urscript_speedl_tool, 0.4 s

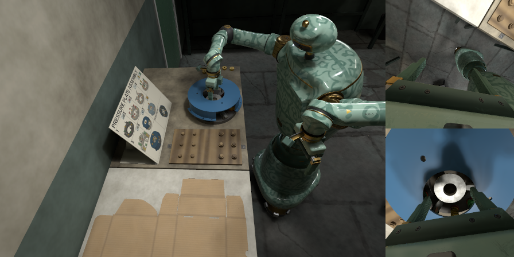R 42 830 961, 0 100 0, 36 0 93, 94. L 313 705 456, 0 100 0, -14 0 99, 110. Base. Camera 925, -6 75 66, 100 8 0

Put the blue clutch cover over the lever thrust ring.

speedl(in_tool([0.000, 0.003, 0.019, 0.01, -0.02, 0.00]), a=5) # right
rq_move(1) # right
speedl(in_tool([0.000, 0.000, 0.000, 0.00, 0.00, 0.00]), a=5) # left
rq_move(0) # left
set_base([0.000, 0.000, 0.000])
